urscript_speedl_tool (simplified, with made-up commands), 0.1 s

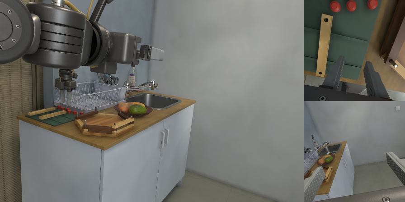R -38 23 511, 42 8 90, 91 0 -42, 110. L -434 354 1266, 0 100 0, 88 0 -48, 36. Base. Camera 1311, 2 24 97, 100 -9 0

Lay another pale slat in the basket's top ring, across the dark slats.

right: speedl(in_tool([0.000, 0.000, 0.000, 0.00, 0.00, 0.00]), a=5)
right: rq_move(0)
left: speedl(in_tool([-0.040, -0.189, 0.052, 0.00, 0.00, 0.00]), a=5)
left: rq_move(172)
set_base([0.000, 0.000, 0.00])
